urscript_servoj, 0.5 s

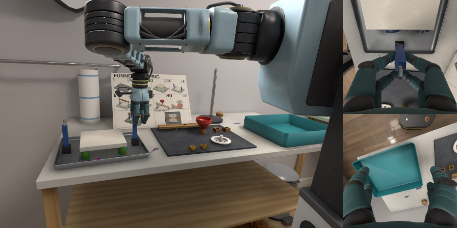R joints 110 54 -94 108 -75 97 145, 441 -207 289, 0 0 -100, 0 100 0, 112, tips 19 -66 131, 19 66 131, -19 66 131, -19 -66 131. L joints 92 100 -105 111 -95 77 32, 348 481 104, 0 0 -100, 93 36 0, 11, tips 18 14 130, 19 -13 130, -19 -6 128, -19 6 128. Torso joints 715. Base. Camera -390 389 338, 96 -4 -26, -3 -100 6
servoj([1.9126, 0.9347, -1.6420, 1.8895, -1.3133, 1.7007, 2.5354]) # right
rq_move(0) # right
set_thumb([0.019, -0.066, 0.131]) # right
set_index([0.019, 0.066, 0.131]) # right
set_middle([-0.019, 0.066, 0.131]) # right
set_ring([-0.019, -0.066, 0.131]) # right
servoj([1.5997, 1.7436, -1.8399, 1.9302, -1.6618, 1.3458, 0.5646]) # left
rq_move(231) # left
set_thumb([0.018, 0.014, 0.130]) # left
set_index([0.019, -0.013, 0.130]) # left
set_middle([-0.019, -0.006, 0.128]) # left
set_ring([-0.019, 0.006, 0.128]) # left
set_torso([0.715])
set_base([0.000, 0.000, 0.0000])

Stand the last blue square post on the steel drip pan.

servoj([1.9124, 0.9308, -1.6421, 1.8858, -1.3130, 1.7013, 2.5356]) # right
servoj([1.5576, 1.7141, -1.8785, 1.9014, -1.6771, 1.2660, 0.5709]) # left
rq_move(255) # left
set_thumb([0.018, 0.004, 0.126]) # left
set_index([0.019, 0.002, 0.123]) # left
set_middle([-0.019, 0.002, 0.124]) # left
set_ring([-0.019, -0.002, 0.124]) # left
set_base([0.000, 0.000, -0.0001])
